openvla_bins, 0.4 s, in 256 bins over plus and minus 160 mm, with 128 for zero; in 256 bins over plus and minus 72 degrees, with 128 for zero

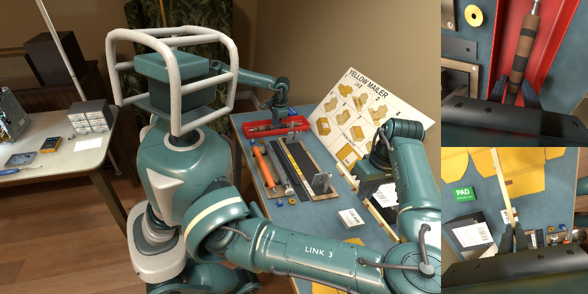R 389 129 629, 3 76 65, -98 14 -11, 7. L 260 -96 1103, 2 75 66, -18 -65 74, 33. Base. Camera 679, -3 -75 -66

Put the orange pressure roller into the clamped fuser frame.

128 128 128 128 128 128 1 127 102 104 128 129 129 77 128 128 128
